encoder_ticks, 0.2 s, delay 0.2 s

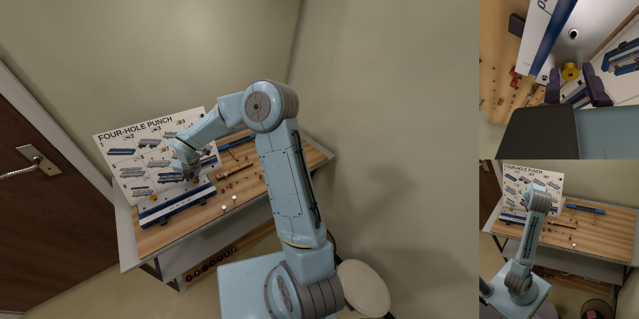R joints -3 38 39 105 -45 56 -109, 484 257 84, 0 1 -100, 46 89 0, 33. Torso joints 472. Head -12 45. Camera 19 168 642, 69 -14 -71, -20 -98 0
2008,2476,2495,3246,1531,2687,803,33,472,1915,2560

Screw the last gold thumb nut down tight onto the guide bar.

2063,2520,2583,3224,1441,2738,367,33,472,1916,2560
